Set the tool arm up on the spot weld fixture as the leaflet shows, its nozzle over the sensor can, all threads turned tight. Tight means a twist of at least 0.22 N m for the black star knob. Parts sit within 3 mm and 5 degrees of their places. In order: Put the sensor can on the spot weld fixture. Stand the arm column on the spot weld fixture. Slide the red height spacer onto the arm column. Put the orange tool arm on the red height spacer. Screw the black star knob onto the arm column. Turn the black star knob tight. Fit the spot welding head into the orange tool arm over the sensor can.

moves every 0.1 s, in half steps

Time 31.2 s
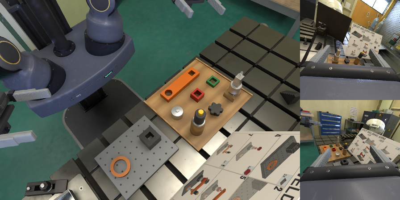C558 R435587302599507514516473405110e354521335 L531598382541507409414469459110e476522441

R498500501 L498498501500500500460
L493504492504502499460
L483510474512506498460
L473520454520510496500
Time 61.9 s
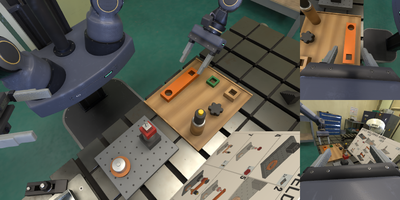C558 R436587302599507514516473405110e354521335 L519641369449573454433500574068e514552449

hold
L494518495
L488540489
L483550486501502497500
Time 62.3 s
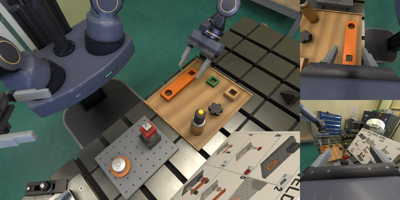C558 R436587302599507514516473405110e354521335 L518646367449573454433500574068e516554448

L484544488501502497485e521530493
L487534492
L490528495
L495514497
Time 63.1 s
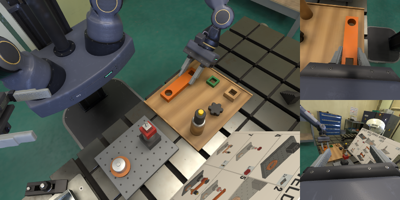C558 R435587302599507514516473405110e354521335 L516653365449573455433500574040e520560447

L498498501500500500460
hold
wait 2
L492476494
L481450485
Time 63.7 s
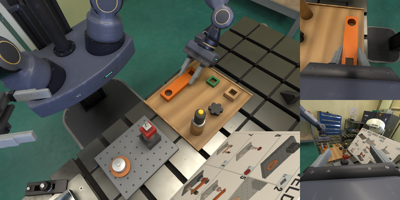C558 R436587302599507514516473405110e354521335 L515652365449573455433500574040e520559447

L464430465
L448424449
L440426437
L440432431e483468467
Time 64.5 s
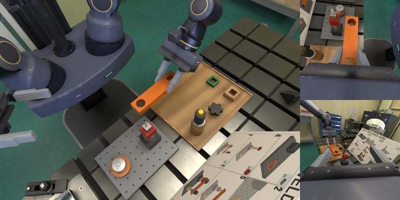C558 R435587302599507514516473405110e354521336 L494625338450574455433500575040e512544432

L448452409
L450456409
L451462406
L457470411e504510425
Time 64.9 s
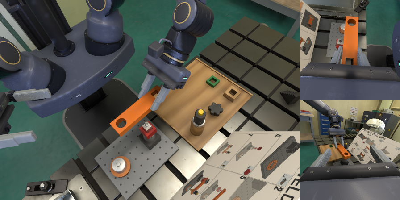C558 R435587302599507514516473405110e354521336 L484617319449574455433499575040e511542417

L466480420e504516432
L476492436
L484506455
L490512476
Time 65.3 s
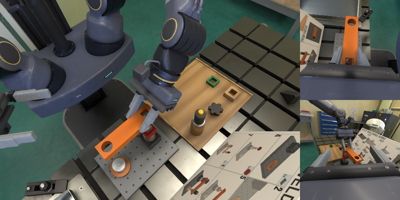C558 R435587302599507514516473405110e354521336 L478615305449574455433500575040e512545405

L497510490
hold
hold
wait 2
L499510503
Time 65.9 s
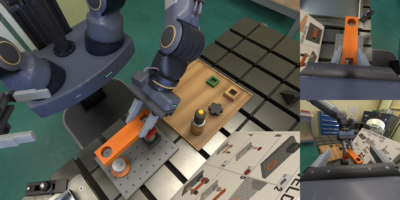C558 R435587302599507514516473405110e354521336 L477617303450574455433500574040e512546403

L499524503
L499528503
L501522502498502501500
L501514502
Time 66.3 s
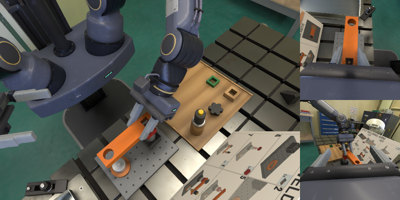C558 R435587302599507514516473405110e354521336 L477622303449574455434500575040e513549402

L501510502
L499508503
L499506503
L499502503
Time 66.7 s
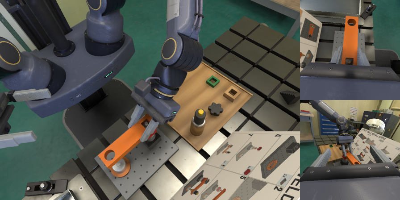C558 R435587302599507514516473405110e354521336 L477625303449573455434500575040e514550401

hold
hold
hold
L500508500
L500518500500500500520
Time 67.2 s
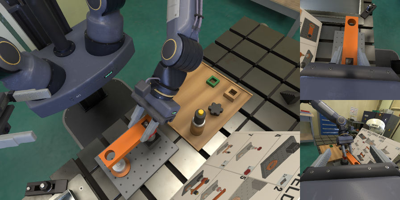C558 R435587302599507514516473405110e354521336 L477626303449573455434500575040e514550401

L499516503
L499504503
hold
hold
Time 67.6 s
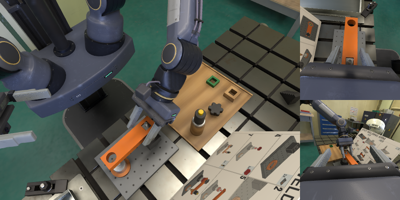C558 R435587302599507514516473405110e354521336 L477628303449574455434500575060e515551400

hold
hold
hold
L504480507
L515458514501500497500
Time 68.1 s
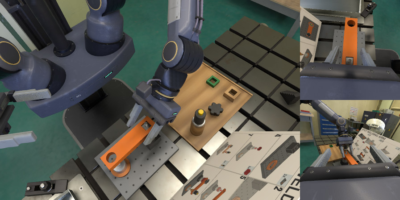C558 R435587302599507514516473405110e354521336 L478625304449574455434500575060e515550401

L534442523508498491500e481466527
L552440532514498483508
L574448542519500479500
L586466546521500479500
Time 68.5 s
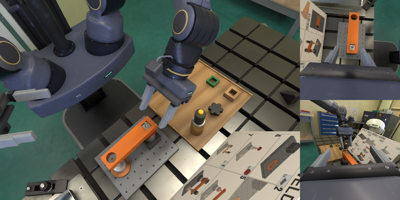C558 R435587302599507514516473405110e354521335 L490614311459583463433500575067e509542407

L597484547521500479500
L601498548520500477500
L603514547522500476500e504504499
L599526546522500476500
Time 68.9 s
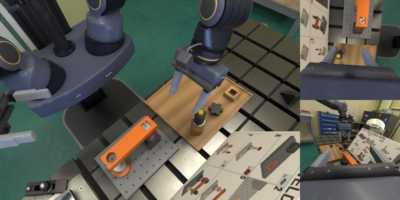C558 R435587302599507514516473405110e354521335 L511615321473593476433500574068e508540408

L596542545522500476500
L589550541520500477500
L581560537520500477500
L574568535520500477500
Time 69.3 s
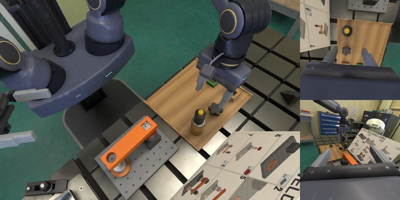C558 R435587302599507514516473405110e354521335 L530626329488599490433500574068e510543405

L555568527517500480500
L538562520514500483500e511522475
L520546510508500487500e509518481
L511530507506500492500
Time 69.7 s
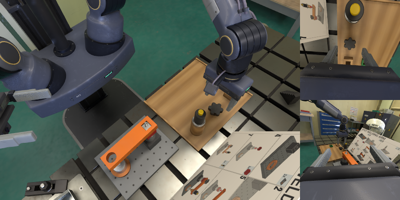C558 R435587302599507514516473405110e354521336 L537638332499600499433500574068e512547400

L503516503
hold
hold
hold
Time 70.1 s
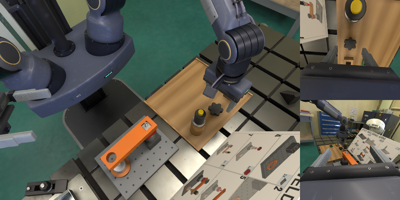C558 R435587302599507514516473405110e354521336 L537639332500600499433500574068e512548399

L499520503502498499500
L499542503
L498552501
L498546501499500498487
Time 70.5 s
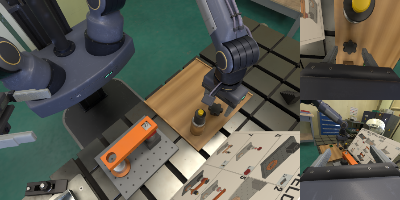C558 R435587302599507514516473405110e354521336 L537648332500600501433499574068e513551397

L498538501
L499528503
L499516503
hold
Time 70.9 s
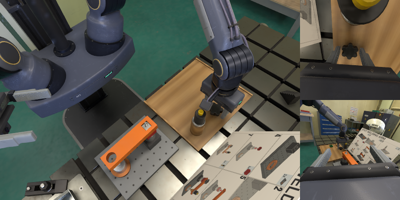C558 R435587302599507514516473405110e354521336 L537653332501600500433500574055e514553395

hold
L500498500500500500460
L501498502500500500460
L499498503498500501460
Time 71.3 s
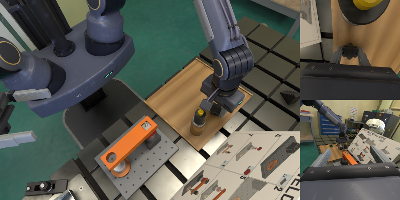C558 R435587302599507514516473405110e354521336 L537653332500600500433500574041e514553395

L499498503498500501490
L498498501500500500490
L500498500500500500490
hold
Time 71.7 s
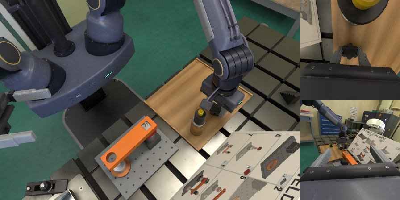C558 R435587302599507514516473405110e354521336 L537653332500600500433500574041e514553395

L501498502500500500500
hold
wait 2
L498480501
L494458502
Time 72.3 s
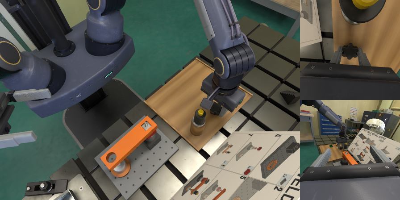C558 R435587302599507514516473405110e354521336 L537651332500600500433500574041e514553395

L475442506e486470521
L451440511
L432438509
L416438506
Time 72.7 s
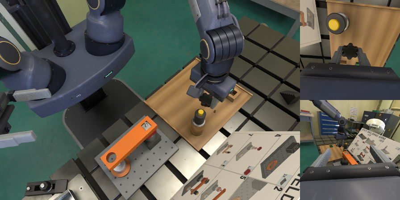C558 R435587302599507514516473405110e354521336 L526638334501600500433501574041e509544400

L408438500
L405440492
L410444480
L409446472
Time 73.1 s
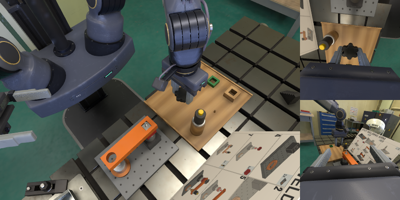C558 R435587302599507514516473405110e354521336 L507626331501600500433500574041e500536402

L412448461e474488479
L415450449e477496467
L427458441e479504454
L433464435e479508446
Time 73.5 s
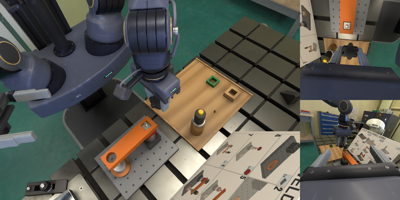C558 R435587302599507514516473405110e354521336 L490617320500600500433500574041e495534396

L449478439e482512445
L465490448e487516452
L478504463
L489512478
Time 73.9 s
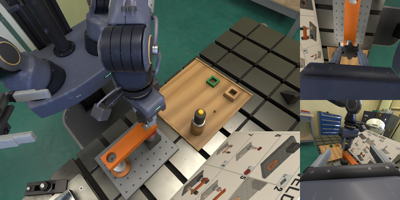C558 R435587302599507514516473405110e354521336 L484616310500600500433500574041e492537386

L495510491
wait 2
L501498502
hold
L501504502
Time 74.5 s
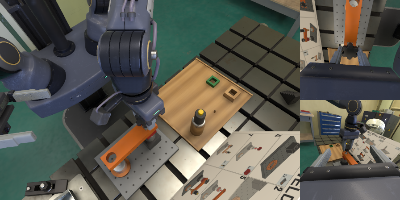C558 R435587302599507514516473405110e354521336 L483617309500600500433500574041e492538384

L501508502
L501510502
L501508502
L499508503
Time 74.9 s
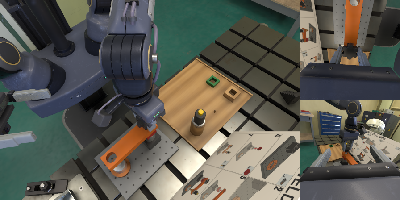C558 R435587302599507514516473405110e354521336 L483619309500600500433500574041e492538384

L499510503
L499512503
L501512502
L501506502
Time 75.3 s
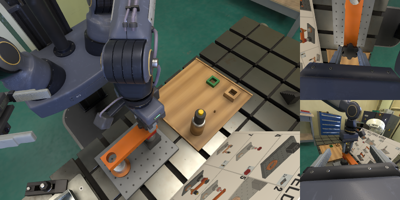C558 R435587302599507514516473405110e354521336 L484621309501600501433500574041e492539383

hold
hold
L498500501498522501500
L498500501499548503500
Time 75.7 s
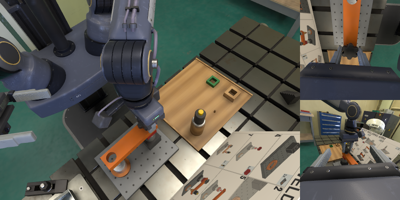C558 R435587302599507514516473405110e354521336 L483621309501600501441500580041e492539383

L498500501499578503500
R499498503 L499500503499598503500e530520503
L499500503499610503500
L499500503499612503500
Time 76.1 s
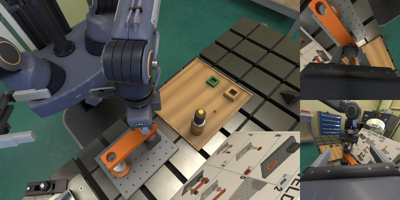C558 R435587302599507514516473405110e354521336 L484621309501600500506500600041e497542383

L498500501501614502500
L498500501501612502500e527524500
L498500501499610503500
L499500503499614503500
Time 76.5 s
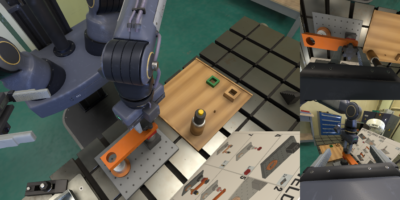C558 R435587302599507514516473405110e354521336 L484621309500600500577500564041e502546383

L499500503501612502500e525526498
L499500503501610502500
L501500502501610502500
L499500503501612502500e522528497
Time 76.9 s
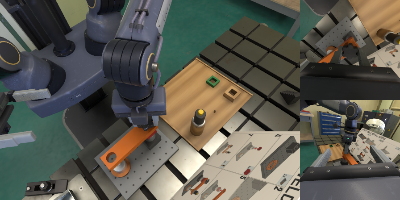C558 R435587302599507514516473405110e354521336 L484622309500600500599500490041e506551383

L499500503500614500500
L499500503500612500500
L501500502501612502500e520530496
L501500502501612502500
